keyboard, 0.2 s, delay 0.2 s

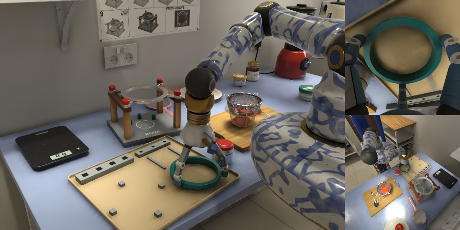R 72 498 731, 0 100 0, -98 0 19, 140, tips 0 -78 146, 68 39 146, -68 39 146. Base. Camera 526, 1 42 91, 100 -1 0

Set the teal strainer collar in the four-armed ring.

> r8 x18 thumb 0 7 2 index -9 -6 0 middle 8 -5 0
